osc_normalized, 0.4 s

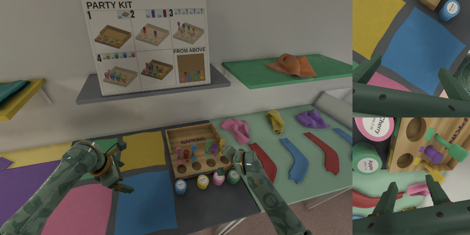R 425 -347 123, 57 -25 -78, 75 55 36, 55. L 407 123 171, 11 -32 -94, -94 -35 1, 110. Base. Head -12 42. Camera 116 -17 708, 73 -16 -67, -21 -98 0

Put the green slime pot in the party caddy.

[-0.055, -0.005, -0.008, 0.208, 0.041, -0.401, 0.00, 0.000, 0.000, 0.000, 0.000, 0.000, 0.000, -1.00, 0.000, 0.000, 0.000, 0.000, 0.000]
